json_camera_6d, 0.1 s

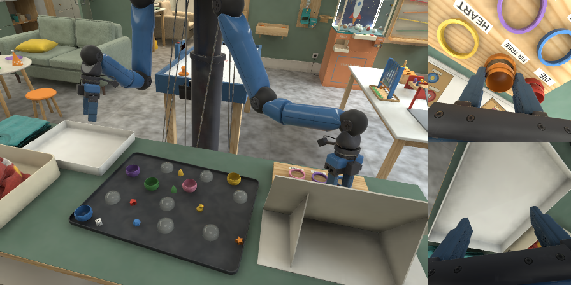R -486 -108 1026, -16 95 28, 55 32 -77, 94. L 391 149 828, 1 92 40, 96 -12 26, 45. Base. Camera 625, 4 -84 -55
{"right": {"position": [-0.486, -0.108, 1.026], "rotation": [0.821, -0.024, 0.571, 0.547, 0.320, -0.773], "gripper": 0.094}, "left": {"position": [0.391, 0.149, 0.828], "rotation": [-0.291, -0.383, 0.877, 0.957, -0.122, 0.264], "gripper": 0.045}, "base": [0.000, 0.000, 0.000]}

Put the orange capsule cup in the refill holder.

{"right": {"position": [-0.486, -0.108, 1.026], "rotation": [0.821, -0.024, 0.570, 0.547, 0.320, -0.773], "gripper": 0.094}, "left": {"position": [0.390, 0.158, 0.833], "rotation": [-0.291, -0.383, 0.877, 0.957, -0.123, 0.264], "gripper": 0.057}, "base": [0.000, 0.000, 0.000]}
